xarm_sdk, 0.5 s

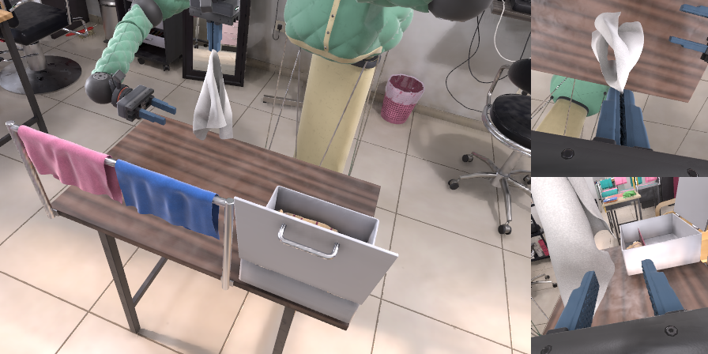R 746 -121 1008, -28 95 -10, 96 28 0, 47. L 636 -43 1203, 0 0 -100, 28 -96 0, 2. Camera 1330 587 1653, -62 -38 -69, -60 80 10
right.set_servo_cartesian([746.4, -120.8, 1008.2, 179.0, -84.0, 107.3])
right.set_gripper_position(361)
left.set_servo_cartesian([635.9, -43.0, 1202.8, 179.9, 0.2, 16.2])
left.set_gripper_position(19)

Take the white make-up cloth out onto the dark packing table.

right.set_servo_cartesian([728.5, -77.0, 1000.9, 180.0, -84.2, 106.3])
right.set_gripper_position(291)
left.set_servo_cartesian([635.9, -42.9, 1202.9, 179.9, 0.2, 16.2])
left.set_gripper_position(27)
